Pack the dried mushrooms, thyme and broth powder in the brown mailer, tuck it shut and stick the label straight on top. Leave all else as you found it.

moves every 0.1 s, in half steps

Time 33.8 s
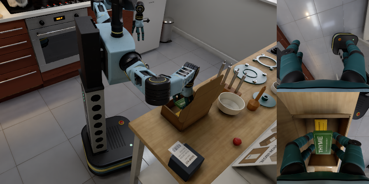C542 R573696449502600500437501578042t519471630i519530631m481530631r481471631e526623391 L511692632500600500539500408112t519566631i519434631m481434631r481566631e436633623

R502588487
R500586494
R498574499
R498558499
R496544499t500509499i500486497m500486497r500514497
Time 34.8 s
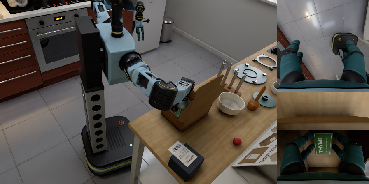C542 R574716448503600500437502578049t519468631i519533631m481533631r481468631e532629391 L511692632500600500539500408112t519566631i519434631m481434631r481566631e436633623

Ri500504500m500504500
hold
Rr500499500
hold
hold
R499472498 L528490469487482498500t500488500i500512500m500512500r500488500
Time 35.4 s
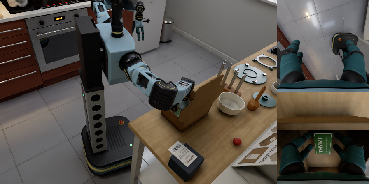C542 R574716448503600500437502578057t519463630i519536631m481536631r481464631e532629391 L511692632500600500539500408112t519566631i519434631m481434631r481566631e436633623

R498446499 L556480437472462496500
R498424501 L577476416462444499500t500489500i500511500m500511500r500489500
R495418506t500506500i500494500m500494500r500506500 L580478413461438501500t500489499i500511499m500511499r500490499e595656524
R491416513t500512500i500488500m500488500r500512500 L577482416465434508500t500498500i500501500m500501500r500499500e600618512
R485416521t500512500i500488500m500488500r500512500e484496496 L573486417471432513500t500490501i500515501m500515501r500485501e591568504
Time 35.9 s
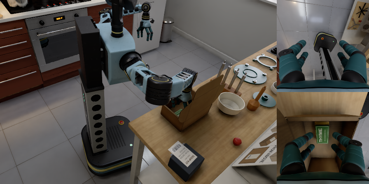C542 R573701449503600499437503578042t519471631i519530631m481530631r481470631e527623391 L526688616504597477571481432085t519550631i519449631m481449631r481551631e450657628

R483416526t500511500i500488500m500488500r500512500 L567490423476432518500t500496500i500504500m500504500r500496500e584538502
R481420529t500502500i500496499m500496499r500503499 L561492432480432518500e569522500
R485442521t500506499i500490498m500490498r500510498 L555494440484430522500t500495499i500508499m500508499r500492499e565508499
Rt500501500i500498500m500498500r500502500 L549494448489430524500t500483499i500527497m500527497r500473497
Rt500505499i500492498m500492498r500508498 L542496454491430526500t500501500i500499500m500499500r500501500e553502496
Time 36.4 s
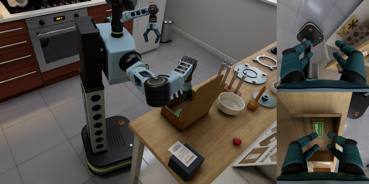C542 R571689453503600499437503578024t519479630i519519630m481519630r481481630e526624391 L538687603503594467597489477051t519535631i519468631m481468631r481532631e465663628

Rt500502501i500500501m500500501r500500501 L537496457495430526500r500508500e545498497
Rt500503500i500496499m500495499r500504499 L533498463498430528500e543496496
Rt500500501i500502501m500502501r500498501 L529496466500430527500
Ri500502501m500502501 L525498472504430526500e538494495
Rr500498501 L522498475506430527500e535482498
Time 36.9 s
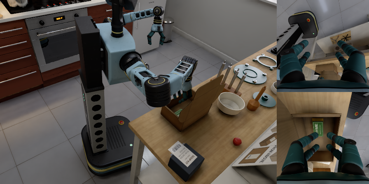C542 R571689453503600499437502578021t519481631i519518631m481518631r481482630e526624391 L545687596501595468596508526073t519545631i519455631m481455631r481544631e474662627

L518498478508430527500e532486497
L516498483510430526500e532484497
L512498486511430524500e526482496
L511500488513430523500e524480497
L507502489517430520500e524486495
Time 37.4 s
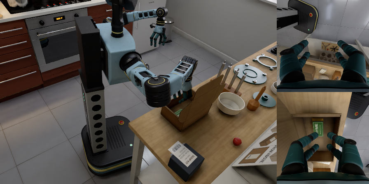C542 R571688453503600499437502578022t519481631i519519631m481519631r481481631e526624391 L548687592498597475570519569073t519545631i519455631m481455631r481545631e480659627

L506506492518430520500e522490496
L505510494519430515500
L503516497521430513500
L500524500521430508500
L497534503523430501500
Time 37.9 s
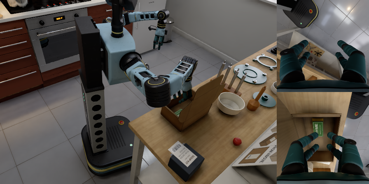C542 R571689453503600499437502578022t519481631i519519631m481519631r481481631e526624391 L550690592498599488526512596073t519545631i519455631m481455631r481545631e483657626

L494550508523430493500
L495562510523434485500
L495552510514454485500
hold
L497510503503492495500
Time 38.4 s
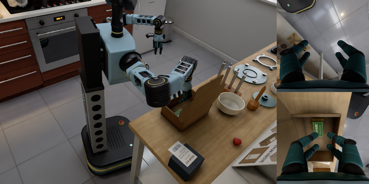C542 R571688453503600499437502578022t519481631i519519631m481519631r481481631e526624391 L549699594507600500491500600073t519545631i519455631m481455631r481545631e478660627

hold
hold
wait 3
R496498501 L496498499
hold
hold
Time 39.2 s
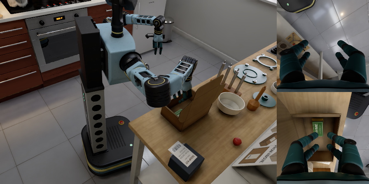C542 R570688453503600499437502578022t519481631i519519631m481519631r481481631e526624391 L549699594507600501491500600073t519545631i519455631m481455631r481545631e478660627

hold
hold
B500501498
B501502493
B503505485
B504508477
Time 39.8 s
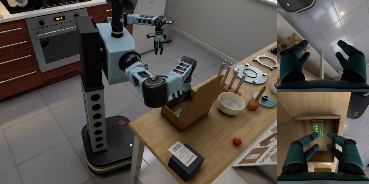C542 R569688452503600500440502580022t519481631i519519631m481519631r481481631e524624390 L552699593507600501494500600073t519545631i519455631m481455631r481545631e480660628

B505511469
B507513461
B508515453
B509517446
B511520440
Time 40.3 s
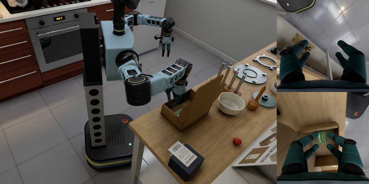C542 R561688445503600499453502588022t519481631i519519631m481519631r481481631e508624391 L567699587507600499510500599073t519545631i519455631m481455631r481545631e500660632

B512522434
B513523429
B514524425
B514526421
B515527417
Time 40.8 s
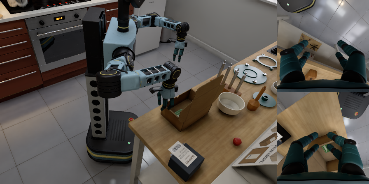C542 R546688436502600498478502598022t519481631i519519631m481519631r481481631e481624398 L589699572507600497536500593073t519545631i519455631m481455631r481545631e536660634

B516527415
B516528414
B516528413
B516528413
B516528414
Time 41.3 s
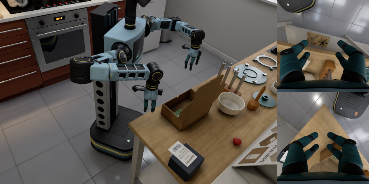C542 R526688432502600498510502599022t519481631i519519631m481519631r481481631e453624416 L609699548506600495563500577073t519545631i519455631m481455631r481545631e577660623

B515527416
B515526418
B515525421
B514525425
B513523430
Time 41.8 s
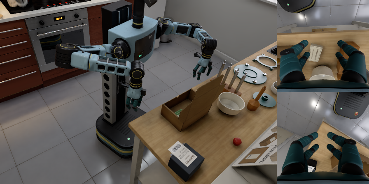C542 R507688434501600497538502593022t519481631i519519631m481519631r481481631e432624439 L619699521504600494583500556073t519545631i519455631m481455631r481545631e611660601

B511521435
B510519441
B509517448
B508515455
B507513462
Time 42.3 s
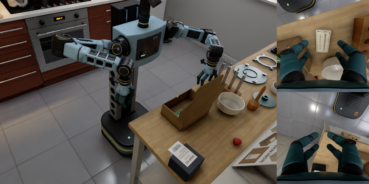C542 R495688438500600497555502584022t519481631i519519631m481519631r481481631e422624459 L622699501503600493592500539073t519545631i519455631m481455631r481545631e630660581

B505510470
B504507478
B502504486
hold
hold
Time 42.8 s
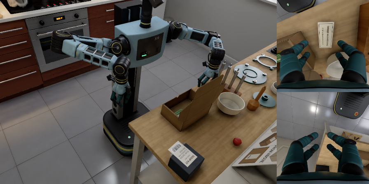C542 R491688439500600497560502580022t519481631i519519631m481519631r481481631e419624466 L622699496502600493594500534073t519545631i519455631m481455631r481545631e636660573

hold
L502540512
L503578522500498500500
L503602524
L502600520
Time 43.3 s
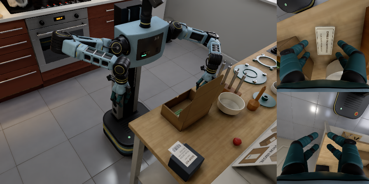C542 R491688439500600497560502580022t519481631i519519631m481519631r481481631e419624466 L622711498502600493594500535073t519545631i519455631m481455631r481545631e635662576

L502582512
L500560506
L499536502
hold
hold
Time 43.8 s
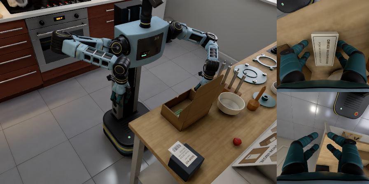C542 R491688439500600497560502580022t519481631i519519631m481519631r481481631e419624466 L622721499503600493594500535073t519545631i519455631m481455631r481545631e634666578

Lt500494500i500505500m500505500r500495500
Lt500488500i500511500m500511500r500489500
Lt500488500i500511500m500511500r500489500
Lt500488500i500511500m500511500r500488500
Lt500499500i500501500m500506500r500494500
Lt500496499i500509499m500507499r500493499
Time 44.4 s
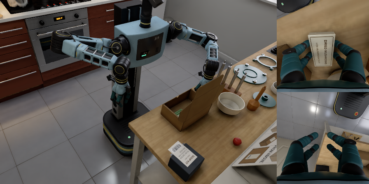C542 R491688439500600497560502580022t519481631i519519631m481519631r481481631e419624466 L622721499503600493594500535055t519534631i519463632m481465632r481535632e634666578

Lt500491498i500518497m500515497r500486497
Lt500486497i500523495m500521495r500480495
hold
Lm500519496r500481496
Lt500488498
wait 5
L500498500
hold
hold
hold
L498462501
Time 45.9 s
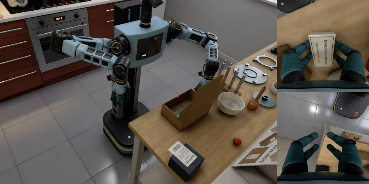C542 R491688439500600497560502580022t519481631i519519631m481519631r481481631e419624466 L622721499503600493594500535052t519532631i519465631m481466631r481534631e634666578

L496426499500504500500
L489396491500518500500
L480388483500536500500
L470390471500554500500
L462394463502568499500
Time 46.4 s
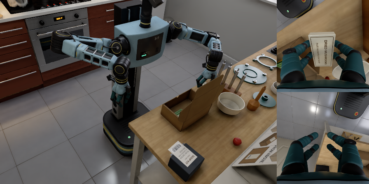C542 R491688439500600497560502580022t519481631i519519631m481519631r481481631e419624466 L619701496501600492599500515052t519532631i519465631m481466631r481534631e635661574

L458404458502574499500
L453416456502578499500e501464427
L443436444500578500500e497460420
L432458433500578500500e487468408
L426488426500578500500e480486406
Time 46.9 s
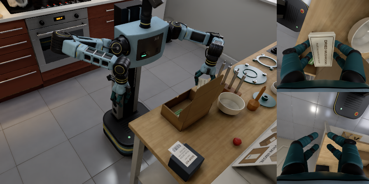C542 R491688439500600497560502580022t519481631i519519631m481519631r481481631e419625466 L608687484498600494592500461052t519532631i519465631m481466631r481534631e635655558

L425512424500578500500
L426534428498576501500
L434540434498572501500
L453532456498552501500
L474518476
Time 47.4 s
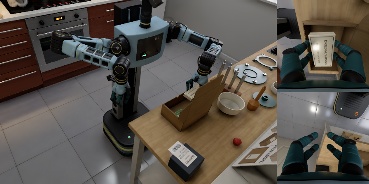C542 R491689439500600497560502580022t519481631i519519631m481519631r481481631e419624466 L595693471495600497563501423052t519532631i519465631m481466631r481534631e629656541

hold
L498502501
L501500504498500501500
hold
hold
